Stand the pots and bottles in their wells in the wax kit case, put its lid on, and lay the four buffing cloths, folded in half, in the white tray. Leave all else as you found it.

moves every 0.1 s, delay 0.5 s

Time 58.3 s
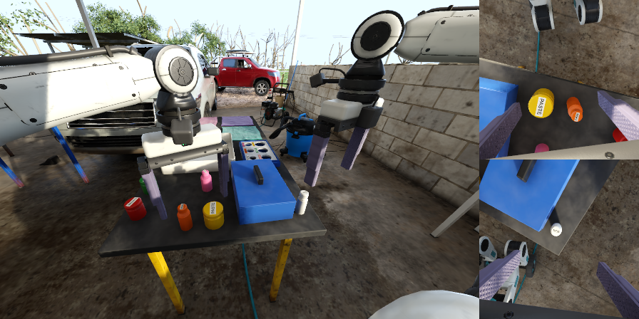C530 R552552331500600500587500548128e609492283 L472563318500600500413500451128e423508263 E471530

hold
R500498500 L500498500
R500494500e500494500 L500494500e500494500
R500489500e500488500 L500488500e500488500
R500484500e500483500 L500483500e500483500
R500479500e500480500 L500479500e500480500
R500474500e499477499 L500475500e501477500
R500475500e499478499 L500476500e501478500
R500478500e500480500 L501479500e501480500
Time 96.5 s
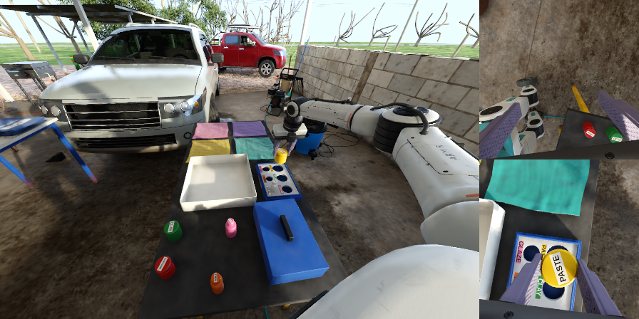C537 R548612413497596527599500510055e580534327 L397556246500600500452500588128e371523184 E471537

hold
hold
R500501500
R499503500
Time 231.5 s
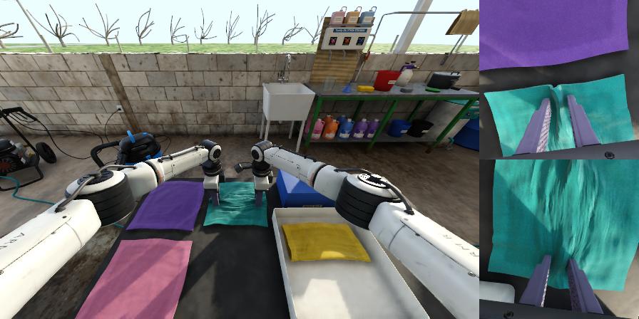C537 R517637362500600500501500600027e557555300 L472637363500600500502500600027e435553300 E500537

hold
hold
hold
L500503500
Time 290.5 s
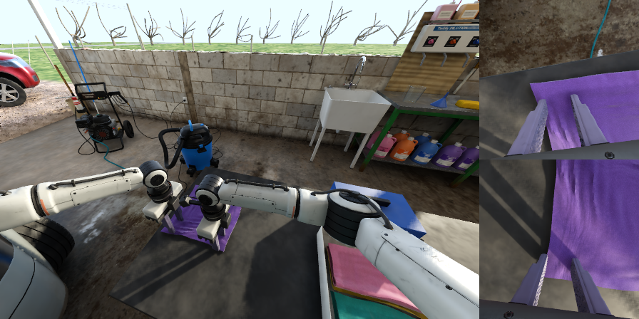C537 R479638318500600500532500595039e551564296 L436637333500600502532498595039e386550280 E500537

hold
L498503496
R500501499500500500500
hold
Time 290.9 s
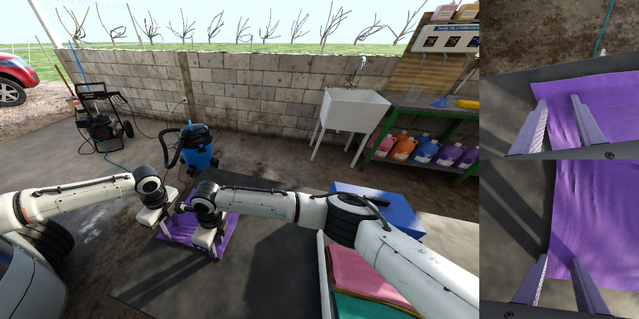C537 R477638314500600500532500595039e550565296 L435637329500600501532499595039e383550278 E500537

hold
R500498500500501499500 L498499497498501500500
R500494500500502499500 L498495497498502500500
R500489502 L499491499
R501487505500501500504 L502487503500500500504
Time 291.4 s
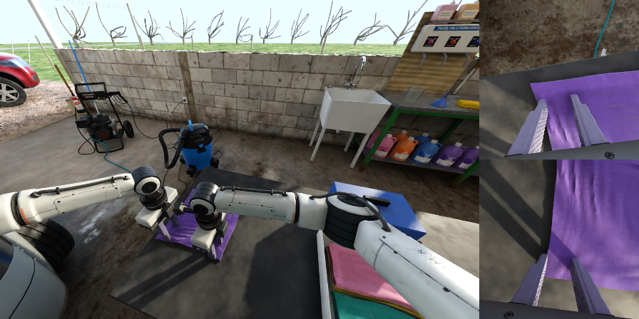C537 R477638313500600501532499595039e550565296 L435637329500600501532499595039e383550277 E500537

R503489511500500500500 L503489510
R505493518499499500508 L504494516500499500508
R506497522499499500500 L505497519
R506499523500498501504 L506499521500499500508
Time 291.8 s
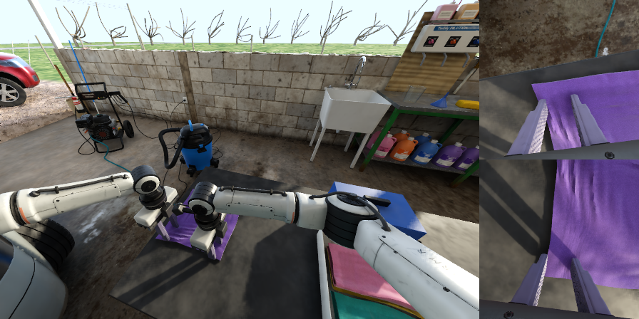C537 R477636313501600501534499594039e550564296 L434636328500600500534500594039e382549277 E500537

R506500524 L506500522500498501500
R507500525500499500503 L506500522500498501504
R506500524500498500500 L506500522500499500500
R506500523 L506500520500499500500
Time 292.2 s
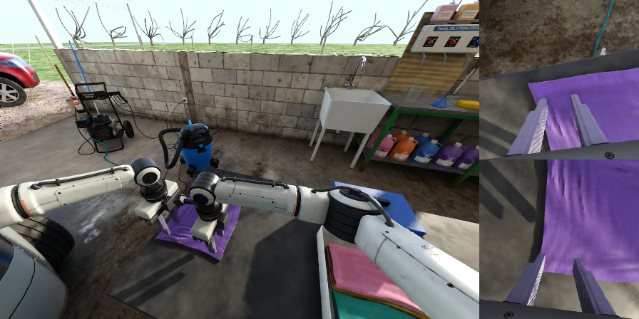C537 R479632319501600500533500594047e550561297 L436632333500600500533500594047e386548281 E500537

R506502519500499500500 L505502517
R504505514 L504505513500499500500
R502507509 L502507509e509500505
R501507505501500500503 L501506506
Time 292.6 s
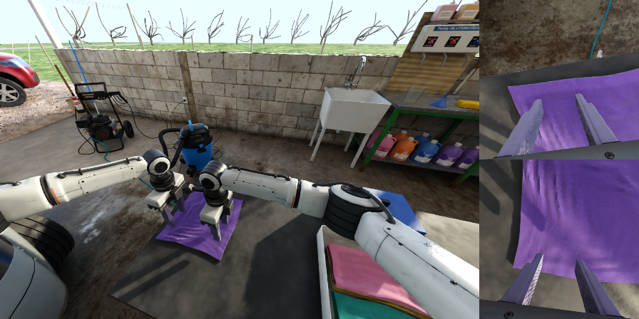C537 R482632329500600499531501595054e549560298 L438632342500600499531501595054e393549287 E500537

R501504503 L501503503
hold
hold
R500500500500500500503
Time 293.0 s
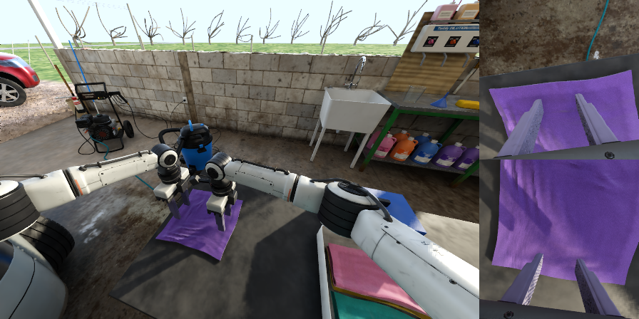C537 R484633337500600499530501595054e547559298 L441633349500600498530502595054e399550290 E500537

hold
hold
hold
R500502499 L500503500501499500500
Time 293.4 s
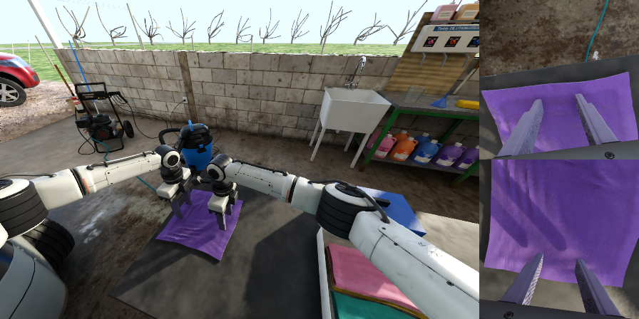C537 R484635338500600500530500595057e547559298 L441635350500600498530502595054e400550291 E500537

R500506499500499500500 L499507500502499500500
R500507499 L499510500
R499505500 L500509501
L501506501
hold
R500502501 L500504500
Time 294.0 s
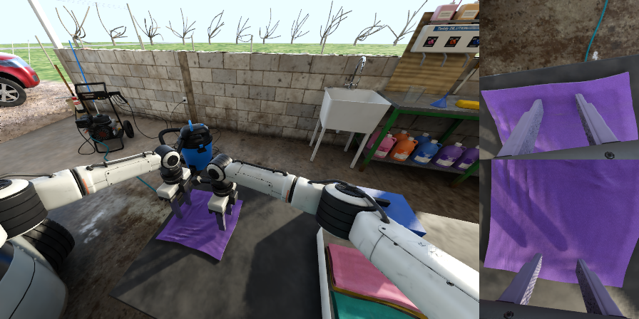C537 R484635338500600500530500596057e547560297 L441636350500600499529501596054e399551290 E500537

R500503501 L500503500
hold
R500501500500500500497
R500502500 L501502501
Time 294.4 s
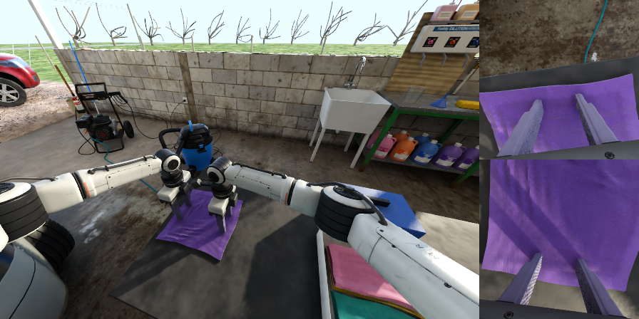C537 R484637338500600500529500596057e546561297 L441638351500600500529500596054e400552291 E500537

hold
R500502500500500500508
R500503500
R500503500500500500493 L501503500500500500493
hold
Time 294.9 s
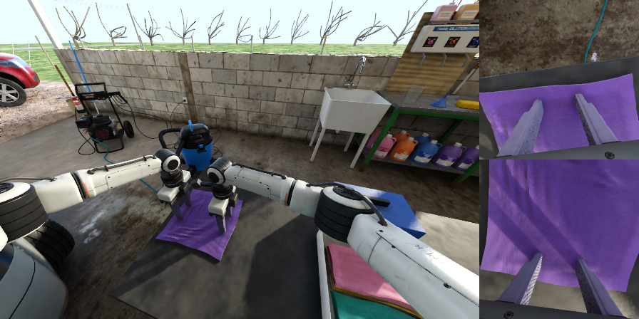C537 R484638338500600500529500596057e546561297 L440638350500600500529500596054e400552290 E500537

R500503500500500500492
L500503500
R500503500500500500504
hold
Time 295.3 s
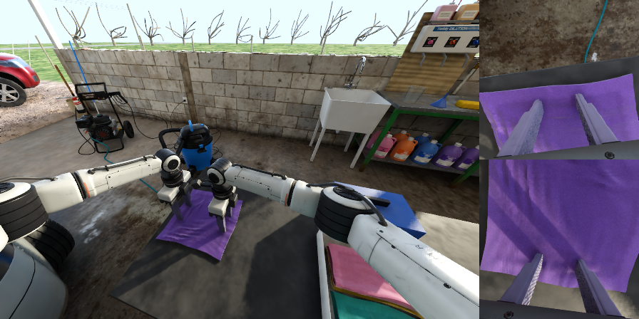C537 R484638338500600500529500596055e546561297 L441638350499600500529500596054e400552290 E500537

R501503501499500500492 L500503500500500500492
hold
R501504500
hold
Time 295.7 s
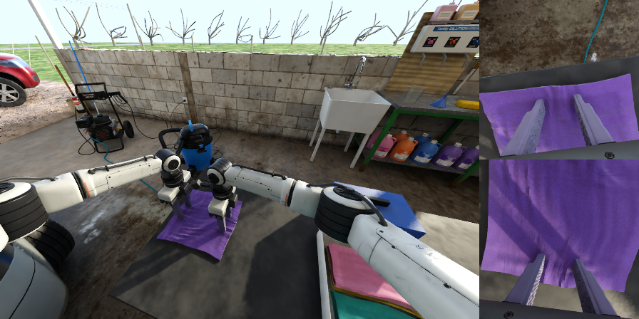C537 R484638338500600500529500596048e546561297 L441638351500600500529500596048e400552290 E500537

hold
R500503500
R500503500500500500491 L500503500500500500492
hold
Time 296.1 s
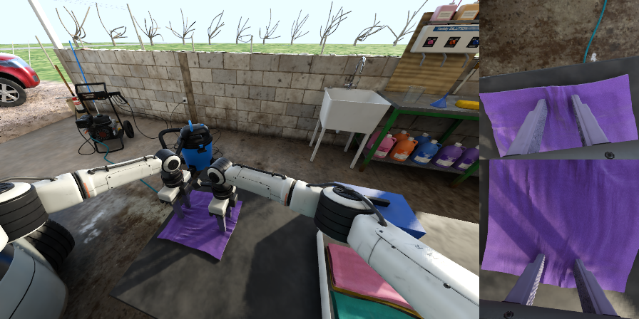C537 R484638338500600500529500596048e546561297 L441638351499600501529499596041e400552290 E500537

hold
R501504500 L500503500499500499504
R500501501 L500501501500500500500
hold
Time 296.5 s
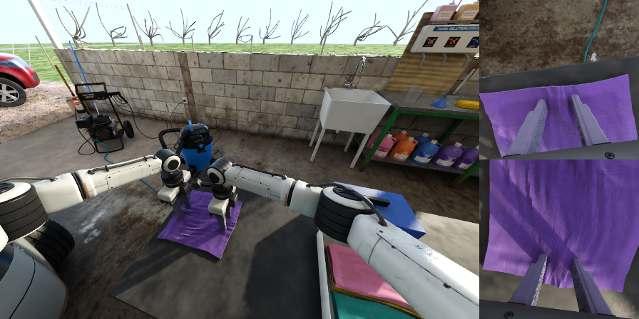C537 R484638338500600500529500596034e546561297 L441638351499600501529499596041e400552290 E500537

R500501500 L500501500
R500501500500500500503
hold
R500500500500500500490 L500500500500500500490
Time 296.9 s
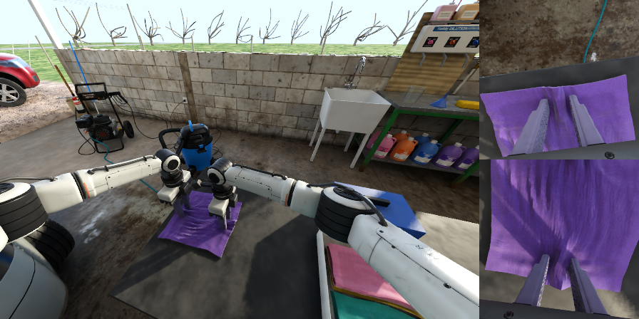C537 R484638338500600500529500596033e546561297 L441638351500600501529499596034e400552290 E500537

R500496500501500500490 L500497500500500499490
R500491500501500500490 L500492500500500499490
R500485500500499500490 L500485500
R499480500500499500490 L500480500499500500471
R500476500500500499476 L500476501
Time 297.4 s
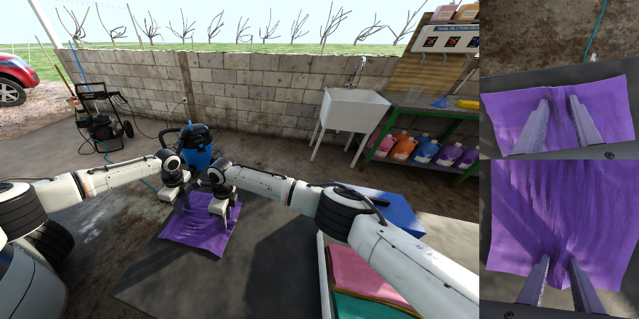C537 R484638338500600500529500596035e546561297 L441638351499600501529499596034e399552290 E500537

R500473500 L500472501500500500500
R500471500500500500500 L500471500
R500472500 L500472500
R500472500 L500472499
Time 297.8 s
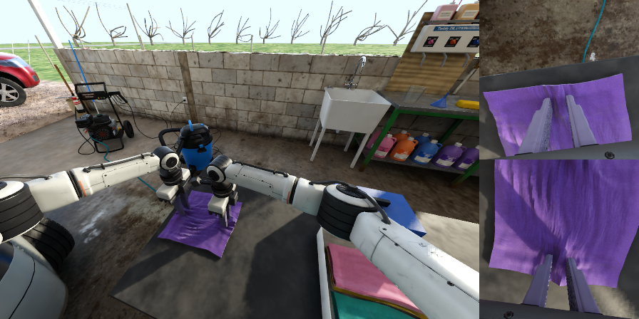C537 R484633338500600501528499596026e548559298 L441633350500600501529499596014e398549290 E500537

R500472499 L500472499
R501473496 L500473497e497484500
R502475494e506486503 L501475494
R503478489 L502478489
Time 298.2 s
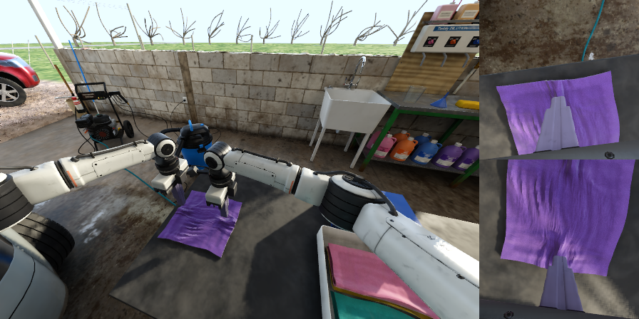C537 R484621338500600501528499596000e549553300 L441621351500600501529499596000e396544290 E500537

R503480484 L504480484
R504483480 L504483480
R504484478 L504484478
R504485477e512493501 L505485477
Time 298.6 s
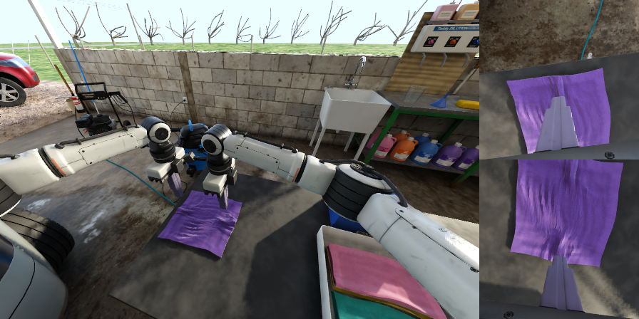C537 R484608337500600501528499596000e550547301 L441608350500600501529499596000e395538289 E500537

R505485477e512486502 L505485476
R505485476e511481502 L505485476
R504485477e512481501 L505485477
R504488479e507485501 L504487479
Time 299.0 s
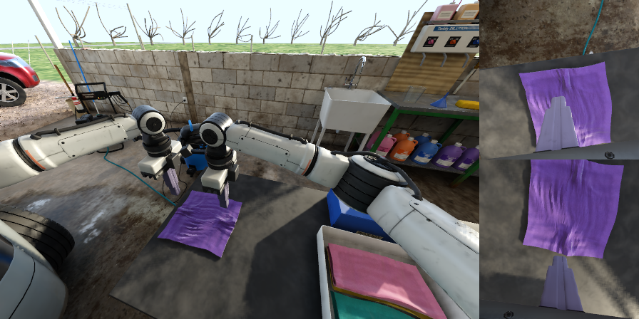C537 R485600329500600501528499596000e555546302 L442600342500600501529499596000e390535286 E500537

R504490483 L503489483
R503492487 L503492487
R502494491e503491500 L502494491
R501497496
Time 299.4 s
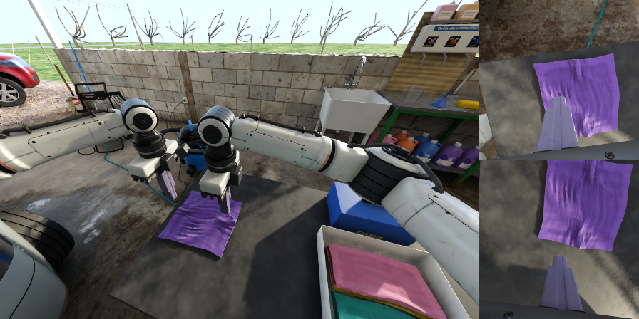C537 R487593319500600502528499596000e560538303 L445593332500600501529499596000e386532283 E500537

hold
hold
hold
R499504503500500500510 L499503503500500500510
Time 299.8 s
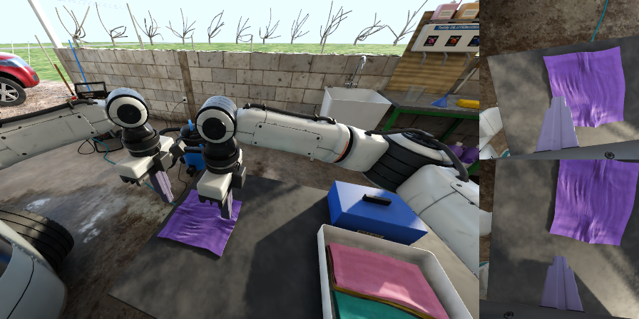C537 R489588312500600501528499596000e562533303 L446587325500600501529499596000e385530281 E500537

R498509507500500500513 L499508507500499500513
R497514511 L498514512
R496517515500500500525 L496518515500500500525
R496521518 L496522519
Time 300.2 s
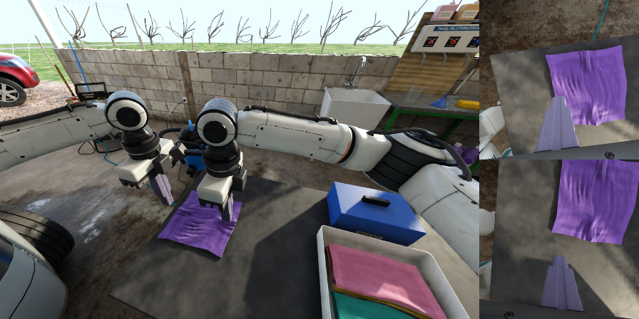C537 R489589311500600501528499596000e563534302 L446589324500600501529499596000e385531281 E500537

R495525522500500500513 L496525522500501500521
R495526523 L495526523
R495526523500501501512 L495526522500500500513
R495526522 L495526522
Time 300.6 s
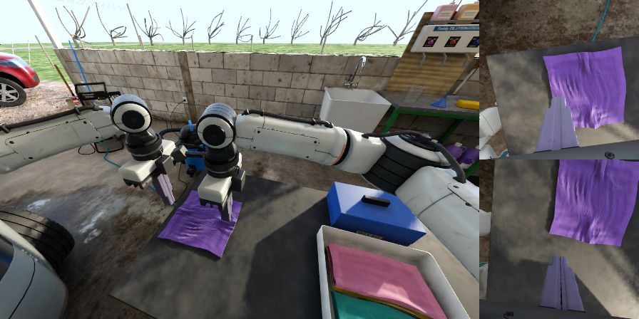C537 R488593315500600501528499596021e561537303 L445593328500600500528500596005e386533283 E500537

R495527521501500500504 L495526522501500500504
R496528519 L496528520
R496529516 L498530516
R498532513 L499532512500500501500e511511505
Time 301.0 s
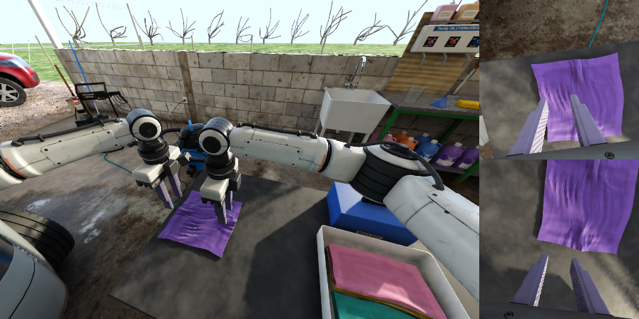C537 R486604324500600500528500596048e557542302 L443604337500600500529500596047e390538286 E500537

R499532510 L499532510e511510505
R499529506 L499529507
R500525503 L499525503
R500518501 L500518501
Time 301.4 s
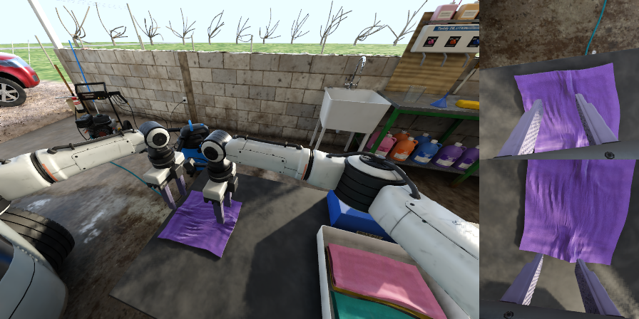C537 R484616333500600500529500596054e551548301 L441616346500600499528500596054e395544289 E500537

R500513500 L500513500
R500507501 L500506500
L500502500
hold
